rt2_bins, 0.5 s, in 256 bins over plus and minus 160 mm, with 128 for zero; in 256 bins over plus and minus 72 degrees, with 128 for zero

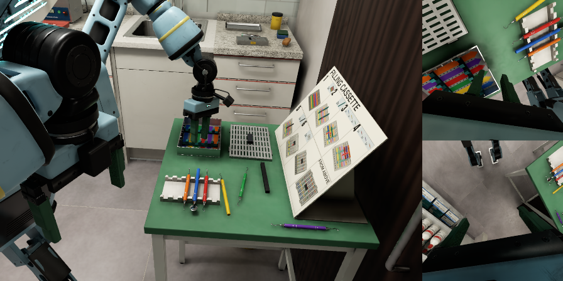R 366 9 294, 0 0 -100, 0 100 0, 110. L 251 527 76, 5 -19 -98, -22 -96 18, 36. Base. Camera 660 -203 629, -37 74 -56, 88 48 5

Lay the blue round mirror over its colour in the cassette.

0 128 128 128 128 128 128 0 167 75 124 116 139 76 171 128 128 128
